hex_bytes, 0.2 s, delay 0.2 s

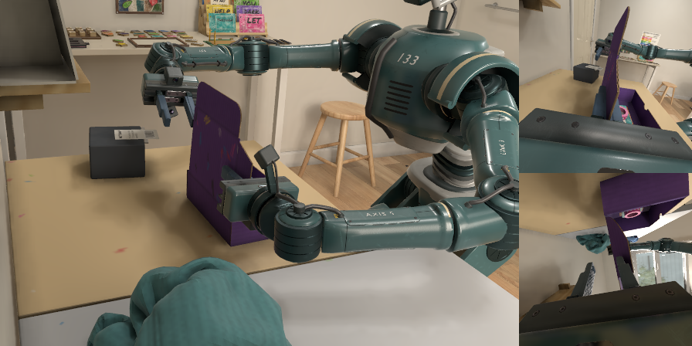R -128 323 1002, 31 34 -89, 93 7 35, 40. L -22 351 823, -47 -1 88, 88 7 47, 2. Base. Camera 1275, 3 39 92, 100 -7 0

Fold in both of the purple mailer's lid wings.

7B782E90579B7F47D7B00800800800800800800FFF800800800
